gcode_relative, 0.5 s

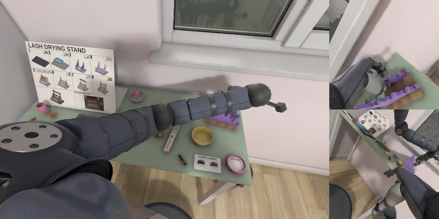R 149 -101 -10, 21 26 -94, 61 72 34, 96, tips 15 -13 123, 24 106 124, 6 106 125, -10 40 66, -21 40 59. L 644 32 86, 0 21 -98, -97 -22 -5, 20, tips 15 -30 124, 24 -64 125, 6 -64 125, -10 -40 66, -22 -39 60. Base. Head 33 51. Camera 114 41 611, 52 34 -78, 54 -84 0

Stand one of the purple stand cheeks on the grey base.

T2 G91 G1 X-0.4 Y4.9 Z-24.6 A0.0 B0.0 C0.0 S20.0
